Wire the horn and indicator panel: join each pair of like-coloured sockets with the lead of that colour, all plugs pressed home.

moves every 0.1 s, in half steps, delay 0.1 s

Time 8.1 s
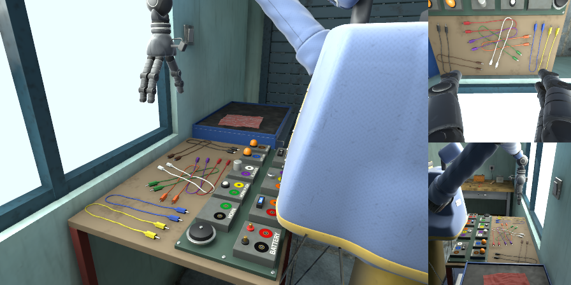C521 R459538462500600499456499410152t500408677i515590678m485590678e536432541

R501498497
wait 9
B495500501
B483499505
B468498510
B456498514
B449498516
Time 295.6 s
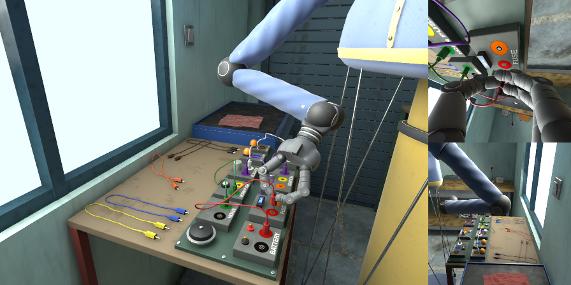C521 R540596394448575459575518436000t500490660i515500658m485517661e520526516

hold
hold
R504500498501498502500
R505504502502492508500e522508527
R506506504501490513500e539516541
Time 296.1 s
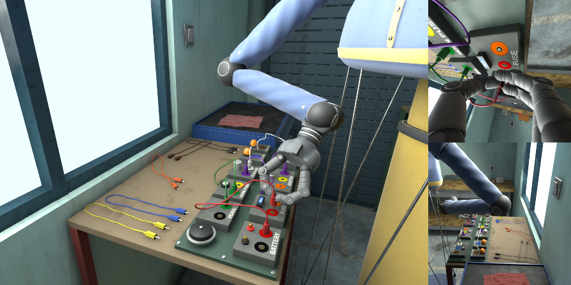C521 R541596394447574458576520438000t500490660i515500658m485517661e522527518

R506508504t500512492i500495496m500484491e532510536
R504508500t500511493m500485492e519502527
R503506497t500510493i500496497e515500524
R503502497e517500523
R502502499e515500524
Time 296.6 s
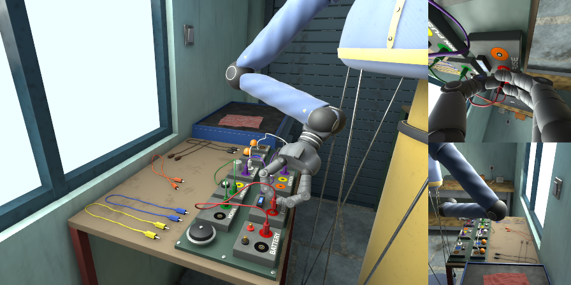C521 R541598395445572457577523440000t500490660i515500658m485517661e528530523

Re518500525
R504498498t500511493e495494504
Rt500513492i500494496m500484491
hold
hold
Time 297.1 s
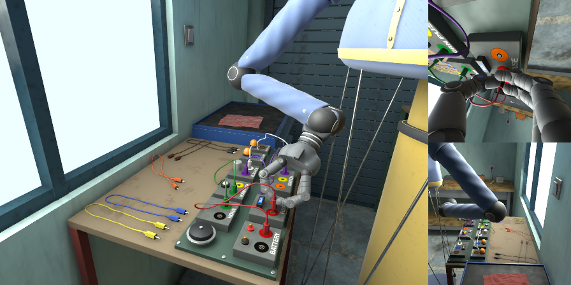C521 R541599395445572457577522440000t500490660i515500658m485517661e530531525

hold
hold
Rt500512492i500495496
R502498499t500510493i500496497m500485492e503496512
Re514498520
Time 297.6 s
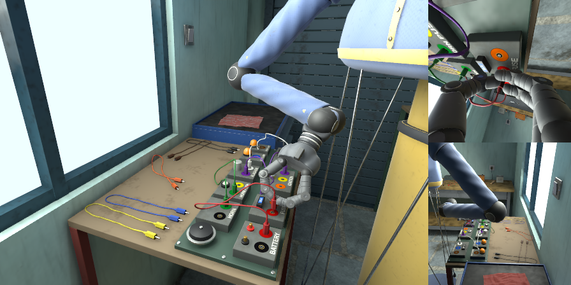C521 R541599395445572457577522440000t500490660i515500658m485517661e531531525

R502500499e518500525
Re519500522
Rt500512492i500495496m500484492e519502522
R504502498t500514490i500493495m500483491e519502522
Rt500516489i500492494m500481490e520502519
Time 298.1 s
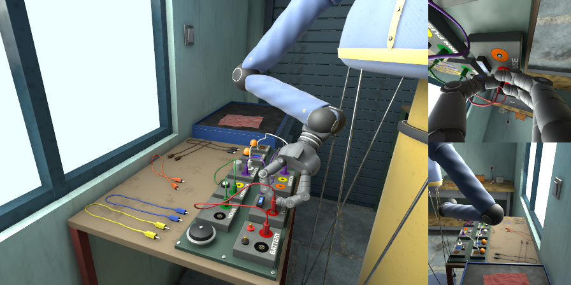C521 R541599395446572457577522440000t500490660i515500658m485517661e537533530

Rt500518487i500490493m500479489e520502519
R502502499t500520485i500489492m500477487e521502521
Rt500522484i500488491m500476486e521502521
R504502498e520502519
Rt500521484e519500518
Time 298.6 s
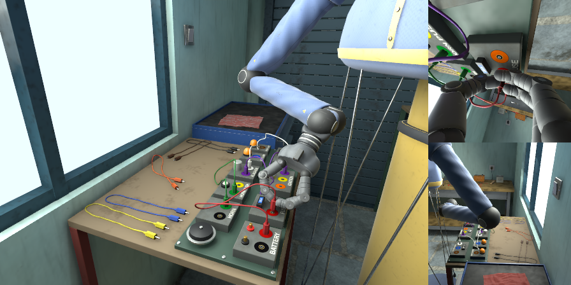C521 R541600395445572457577522440000t500490660i515499658m485518661e542535533

R504502498
hold
hold
Rt500522483i500488491m500477488
R504502498
R504504498502498499500
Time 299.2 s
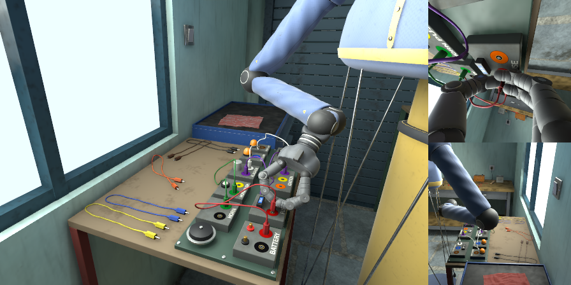C521 R541600395445572457577522440000t500491660i515499658m485518662e545535535

R504506498
R502504499504500498500
R504504498505500496500
R504504498
R504506498505500496500
